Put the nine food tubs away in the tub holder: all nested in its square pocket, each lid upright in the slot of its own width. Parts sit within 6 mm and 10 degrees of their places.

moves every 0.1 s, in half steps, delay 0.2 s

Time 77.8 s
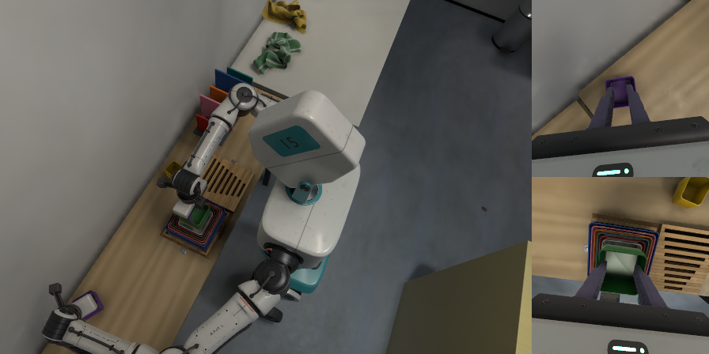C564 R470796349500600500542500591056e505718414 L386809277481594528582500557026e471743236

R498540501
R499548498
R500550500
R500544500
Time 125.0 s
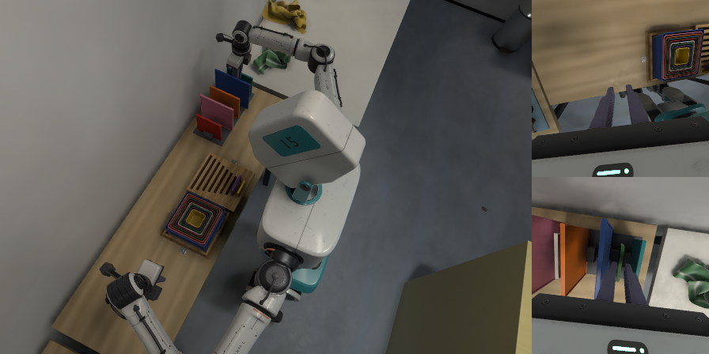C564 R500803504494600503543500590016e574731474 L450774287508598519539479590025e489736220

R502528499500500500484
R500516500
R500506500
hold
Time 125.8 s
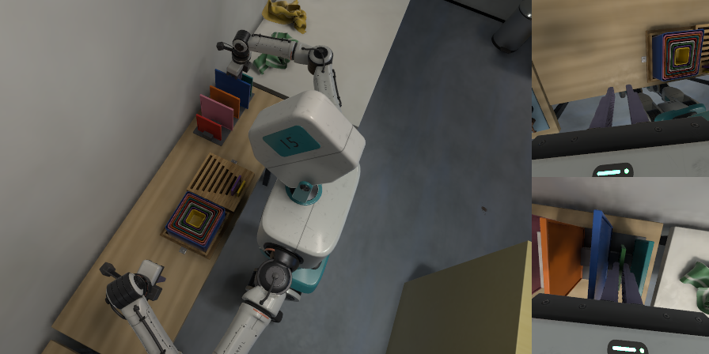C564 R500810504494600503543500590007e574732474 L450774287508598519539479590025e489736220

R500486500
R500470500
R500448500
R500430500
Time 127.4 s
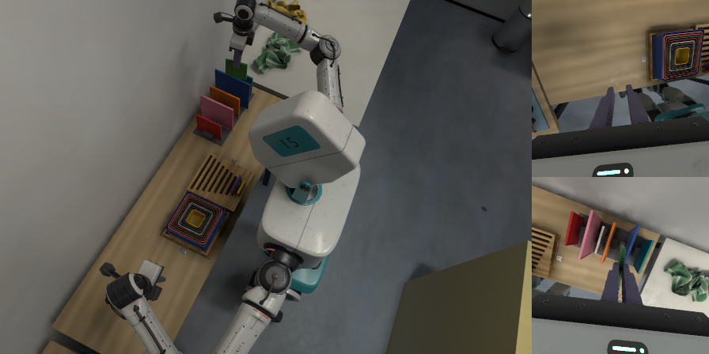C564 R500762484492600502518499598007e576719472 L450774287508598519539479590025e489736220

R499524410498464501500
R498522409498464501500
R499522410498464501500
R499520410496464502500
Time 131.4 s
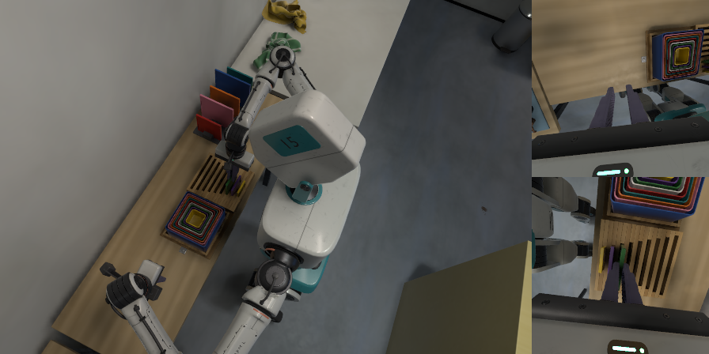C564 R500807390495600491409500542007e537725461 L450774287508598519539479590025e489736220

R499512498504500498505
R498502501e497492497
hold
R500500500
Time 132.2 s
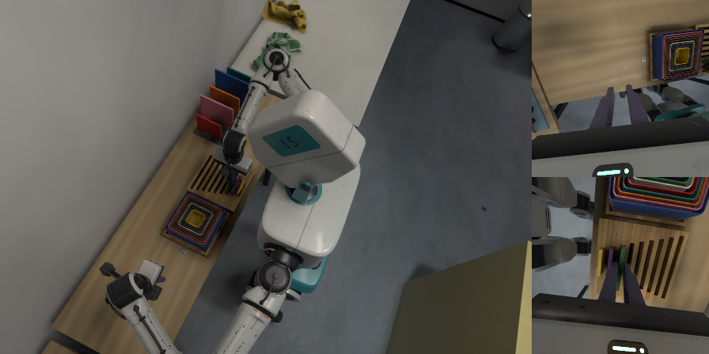C564 R500810389498600494409500542012e533725459 L450774287508598519539479590025e489736220

hold
R500486500
R500468500
R500446504500502500500
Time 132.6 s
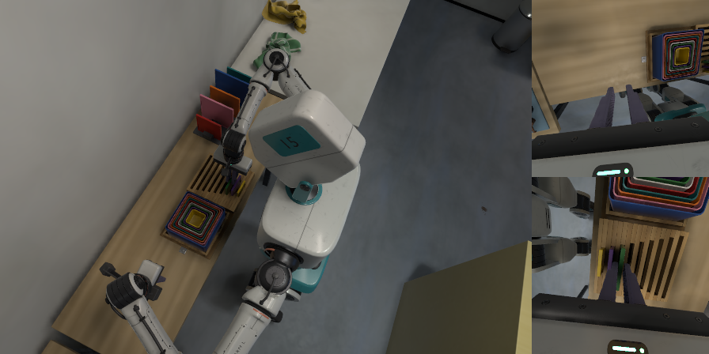C564 R499809389497600494409500542012e533724459 L450774287508598519539479590025e489736220

R498430510500506500504
R495432528500514500500
R493444547500524500500
R490464560498532501500e552486522
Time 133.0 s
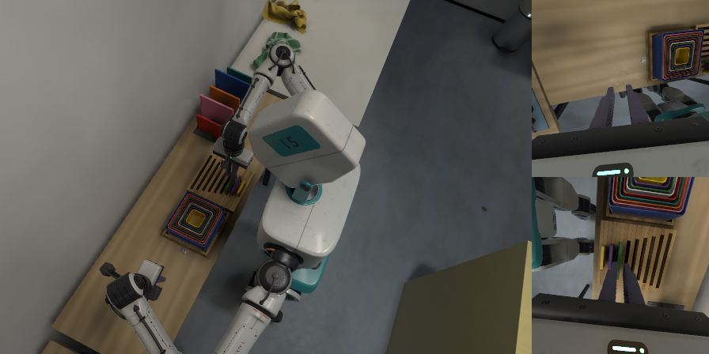C564 R499795392497600494412500547012e539718461 L450774287508598519539479590025e489735220

R488482565498536501500
R489490567500538500500
R490494569502538499500
R490496569502536499500
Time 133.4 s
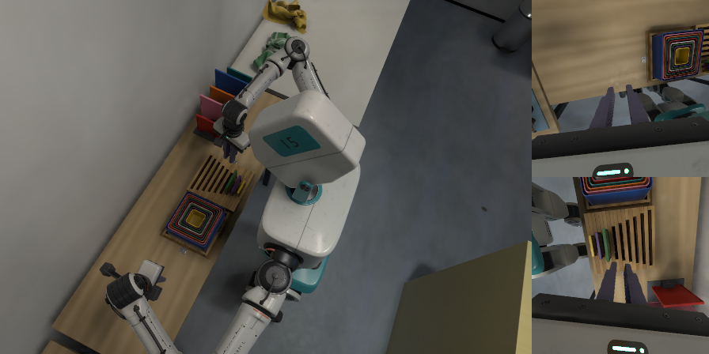C564 R496789406494600494428500569016e550717466 L450774287508598519539479590025e489736220

R490494569501536502500
R490494569501538502500
R488494569501538502500
R488494569500536500500e529498506
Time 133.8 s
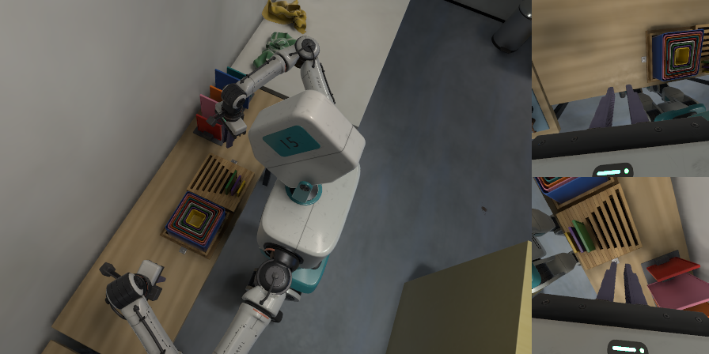C564 R494788421493600496450500587016e559720470 L450774287508598519539479590025e489736220

R490494569500536500500
R489494567501536502500
R490494569503538501500
R490494569503538501500
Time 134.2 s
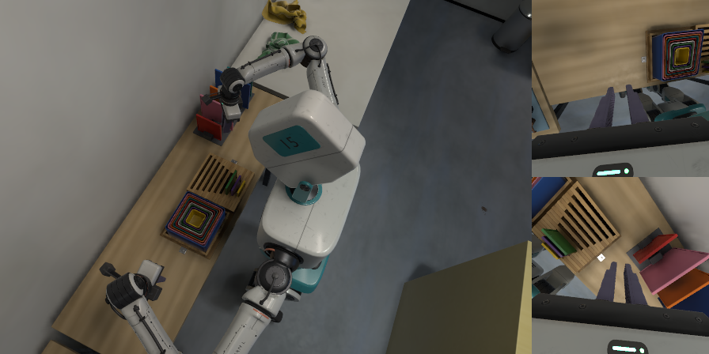C564 R491787437491600498477500597016e565720471 L450774287508598519539479590025e489736220

R490494569501536502500
R490496569500536500500
R490496569500538500500
R490494569501536502500
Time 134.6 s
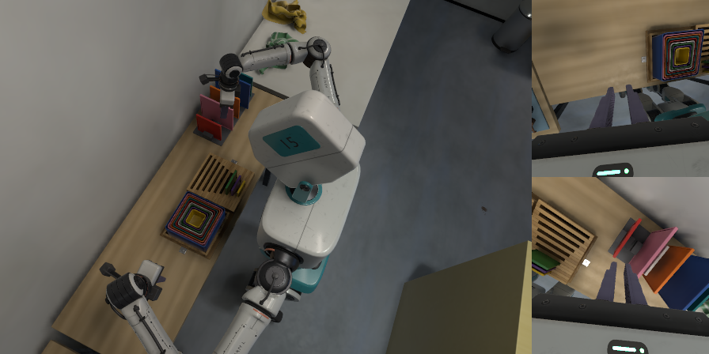C564 R489785452491600501506500600016e568722472 L451774287508598519539479590025e489736220

R489494567501536502500
R490494560501532502500e499492498
R493496552500528500500
R493496538502522499500
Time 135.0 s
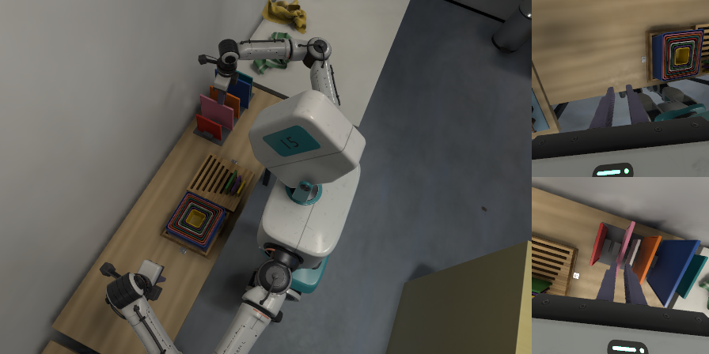C564 R487784467490599503532501595016e568722472 L450774287508598519539479590025e489736220

R496498526503514501500
hold
R499500503
R500500500500500500500
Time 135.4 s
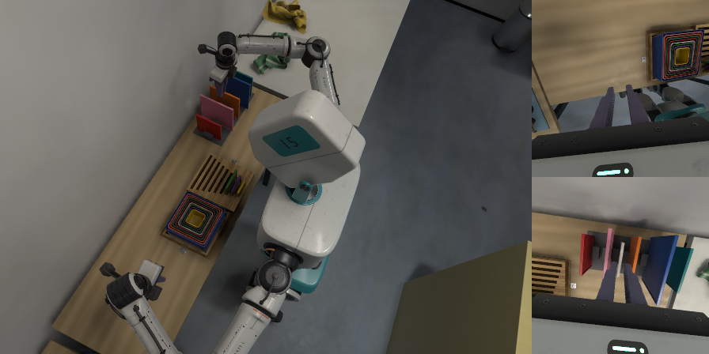C564 R486784473490599504543500590016e567721472 L450774287508598519539479590025e489736220

R500500500
R500502500
R500514500
R500532500
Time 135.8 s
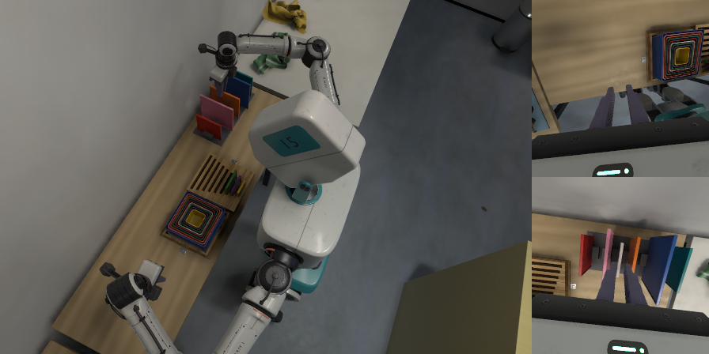C564 R486784473490599504543500590016e567721472 L450774287508598519539479590025e489736220

R500554500
R500568500
R500570500
R498562501
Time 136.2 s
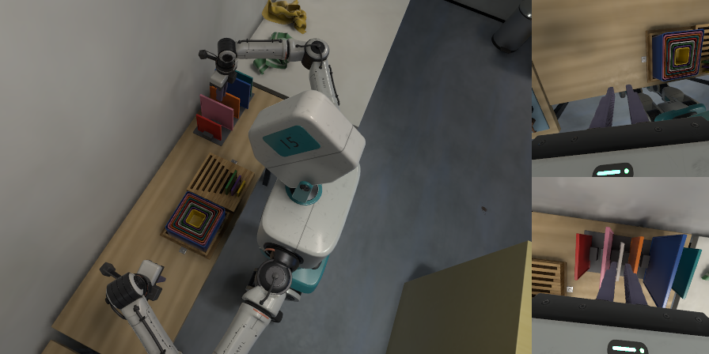C564 R486795473491599504543500590016e567725472 L450774287508598519539479590025e489736220

R500548500
R500532500500500500484e496504500
R500518500e497498499
hold
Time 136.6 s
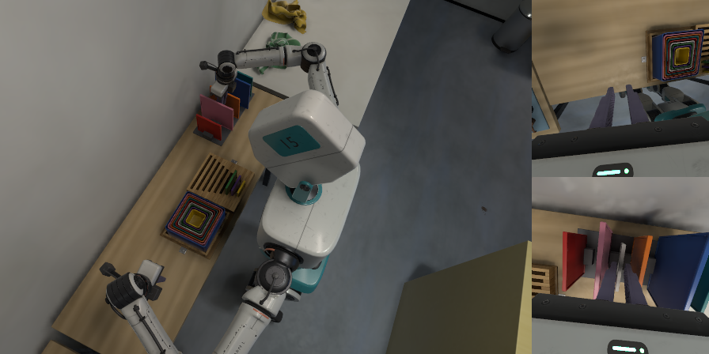C564 R486806473491599504543500590016e566728473 L450774287508598519539479590025e489736220

hold
R500500500
hold
hold
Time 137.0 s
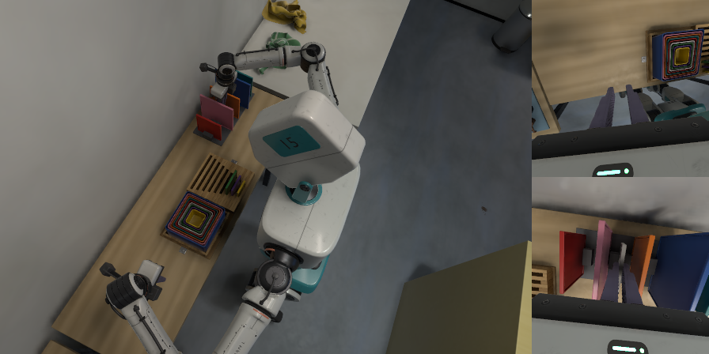C564 R486807473491599504543500590007e566728473 L450774287508598519539479590025e489736220

hold
R500486500
R500470500
R500448500
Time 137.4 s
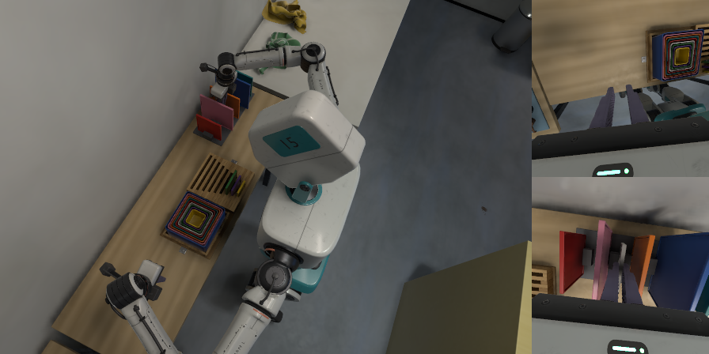C564 R486806473491599504543500590007e566728473 L450774287508598519539479590025e489736220

R500430500
R500414500
R500402500e499466494
R499396498e496460491
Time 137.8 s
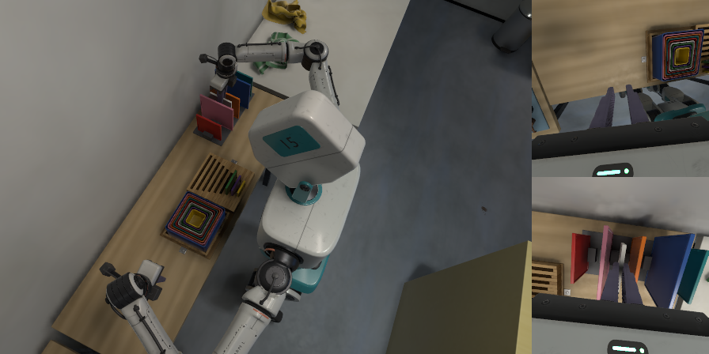C564 R486791473490599504543500590007e567724472 L450774287508598519539479590025e489736220

R500400496500498500500e491464491
R500414487500492500500e491470491
R502430475500484500500
R505456458500476500500
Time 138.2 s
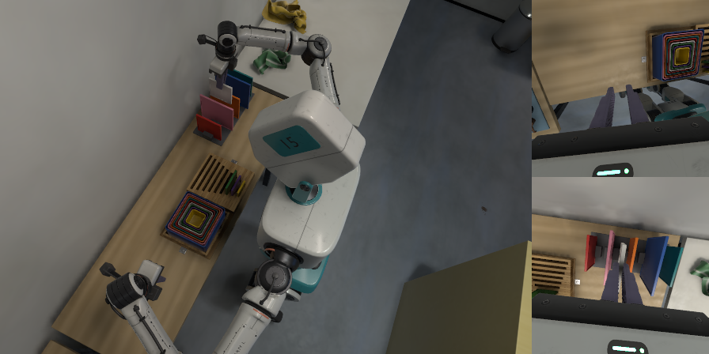C564 R486769472490599504541501591007e566716470 L450774287508598519539479590025e489736220

R506482447500470500500
R507504442500468500500
R505518438498466501500
R506526436498464501500
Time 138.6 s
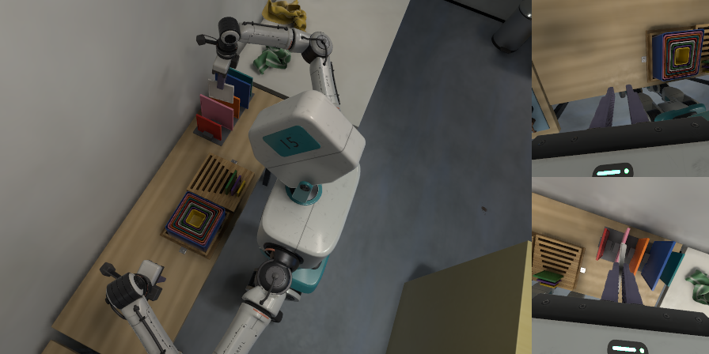C564 R487763461489599502520500598007e567715470 L450774287508598519539479590025e489736220

R506530436498464501500
R507530438498464501500e498502501
R507530438498466501500
R507530438498466501500
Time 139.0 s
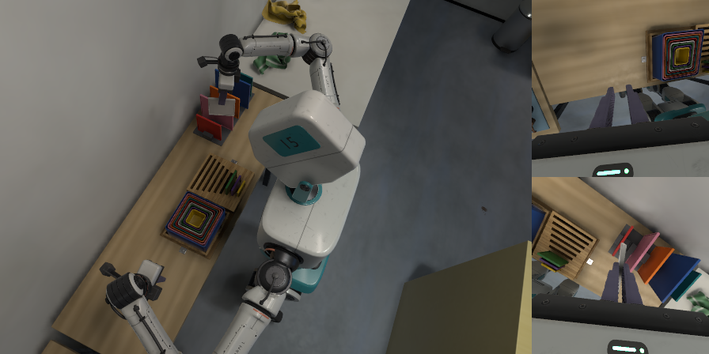C564 R488770447488599499492500600007e567716470 L450774287508598519539479590025e489735220

R508530437500464500500
R506528436500464500500
R506530436498464501500
R507530438498464501500
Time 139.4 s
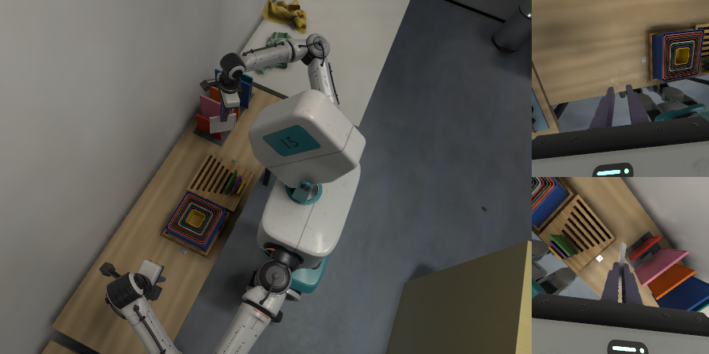C564 R490777432489599496466500594007e564718470 L450774287508598519539479590025e489735220

R508530437498464501500e480500496
R508528437498466501500
R507528438499466503500
R507530438499464503500
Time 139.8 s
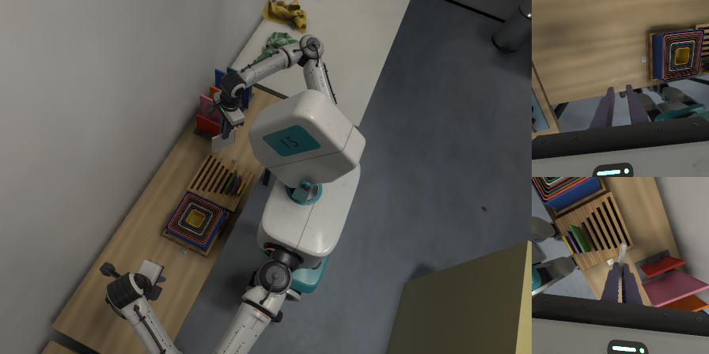C564 R492783418490599492441500581007e558718469 L450774287508598519539479590025e489736220

R507530438498464501500
R508528437500466500500
R507528439500466500500
R506526445498468501500e465498485
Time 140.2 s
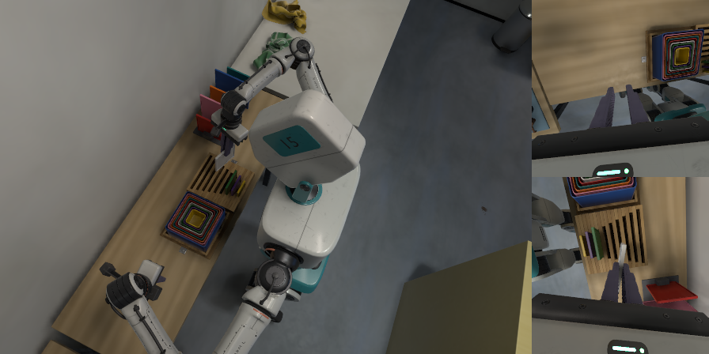C564 R494790404492599490421500562007e550720467 L450774287508598519539479590025e489736220

R505522454498474501500e469500485
R505516467498482501500
R503510479498488501500
R501508488
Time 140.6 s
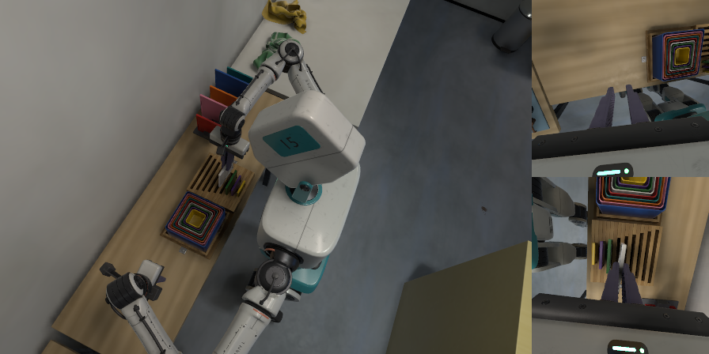C564 R495795394494599487411500545007e542720463 L450774287508598519539479590025e489736220

R501508497500498500500
R500506500
hold
R500502500
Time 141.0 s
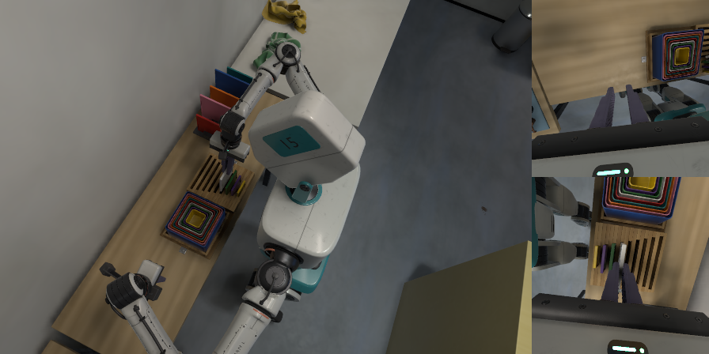C564 R495797392494599487409500542007e541721463 L450774287508598519539479590025e489736220

hold
hold
hold
R499506498
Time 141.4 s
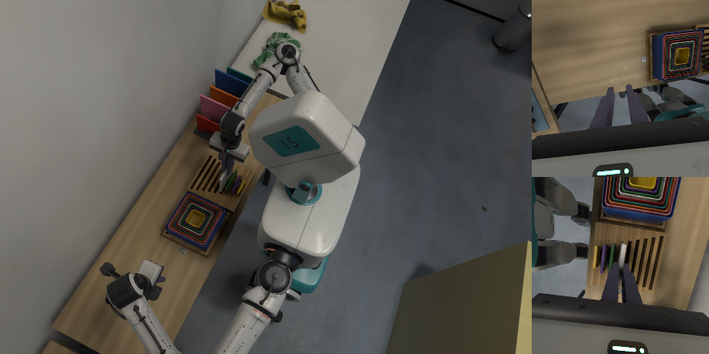C564 R495797392494599487409500542007e541721463 L450774287508598519539479590025e489736220

R498512496
R497514499
R498512501
R501508502
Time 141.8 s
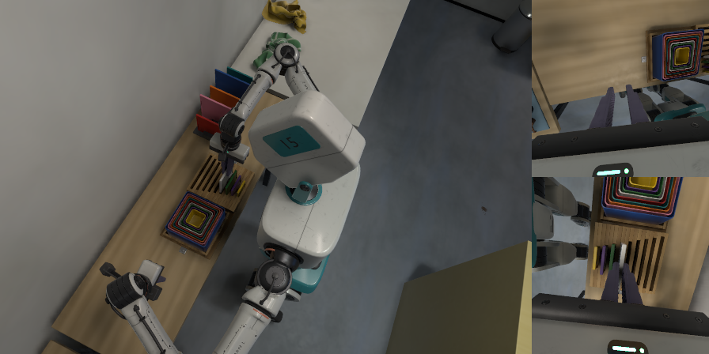C564 R495799392494599487409500542007e540722463 L450774287508598519539479590025e489736220

R503506503
R501508502
R500508500
R500506500
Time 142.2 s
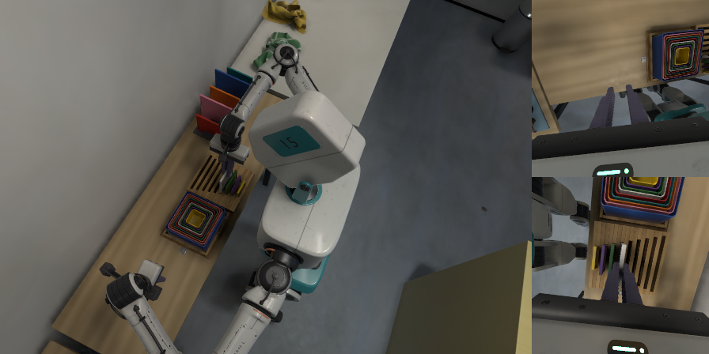C564 R495801392494599487409500542007e541723463 L450774287508598519539479590025e489736220

hold
hold
hold
R499510498502500499500
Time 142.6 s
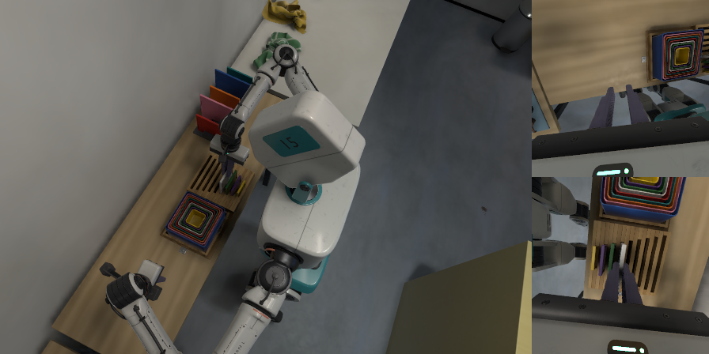C564 R495802392494599487409500542007e540724463 L450774287508598519539479590025e489736220

R497520497505500498500
R496524495505500496500
R496522495505500496510
R499512498504500498505
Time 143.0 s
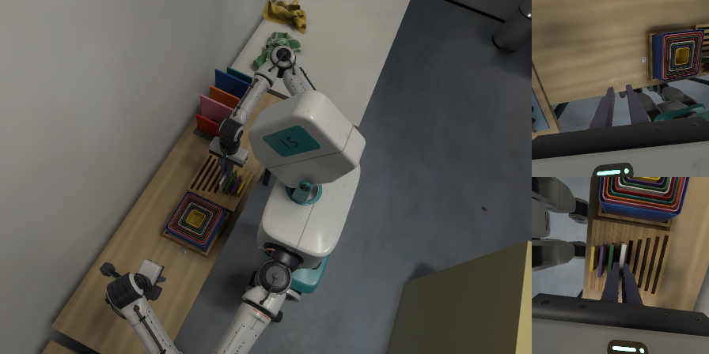C564 R494805392496599489409501542007e537725461 L450774287508598519539479590025e489736220

hold
hold
hold
hold
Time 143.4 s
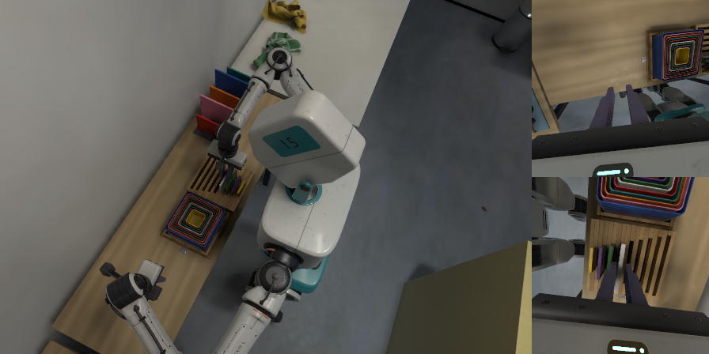C564 R494807391497600491409501542017e535725460 L450774287508598519539479590025e489736220

R500498500
hold
hold
hold
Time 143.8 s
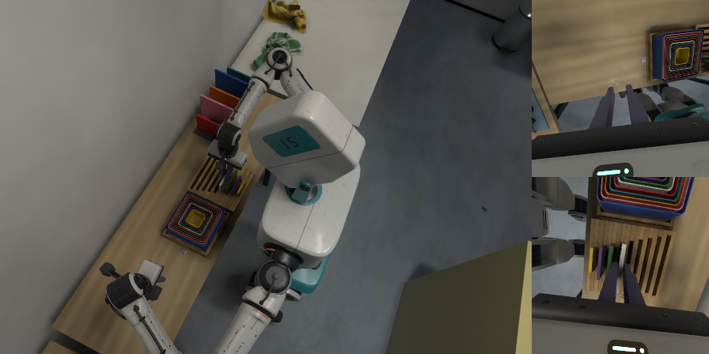C564 R494807391496600491409501542012e536725460 L450774287508598519539479590025e489736220

R500486500
R500472500
R498460501500502500500e506476499
R498456505500504500500e512474503
